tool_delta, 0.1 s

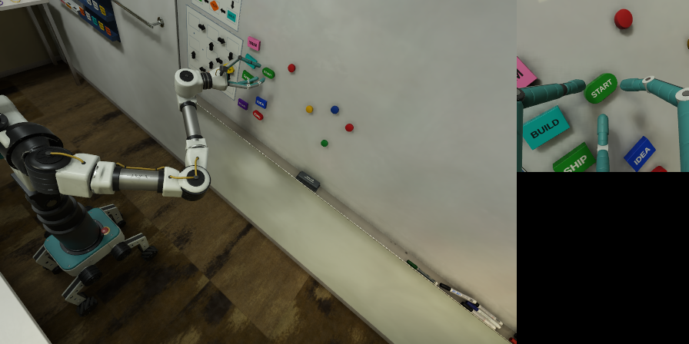R 115 590 917, 90 -1 43, 22 86 -46, 50, tips 0 -31 199, 28 16 200, -27 16 199. Base. Camera 1819, 15 79 59, 98 -19 0

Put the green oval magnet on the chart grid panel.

R502502521501501497499t500500500i500500500m500500500 B500500500
